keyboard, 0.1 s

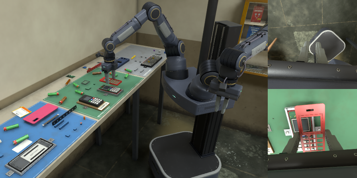R -141 617 1218, 1 100 0, 46 -1 89, 60. L 359 512 744, 0 100 0, -80 0 60, 15. Base. Camera 1535, 0 49 87, 100 -1 0

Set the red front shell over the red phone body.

R> a1 f8 s7 x5
